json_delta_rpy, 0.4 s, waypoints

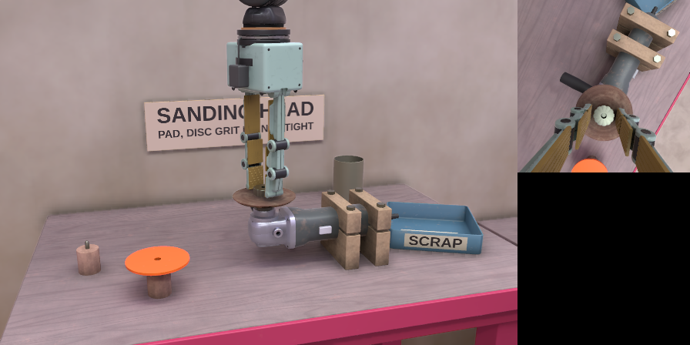R 659 -490 168, 0 0 -100, -34 94 0, 48. Camera 891 392 437, -23 -93 -27, -97 25 -1

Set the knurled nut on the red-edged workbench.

{"arm": {"position": {"x": 0.0, "y": 0.1, "z": 0.0}, "rotation": {"roll": 0.0, "pitch": 0.0, "yaw": -37.7}}}
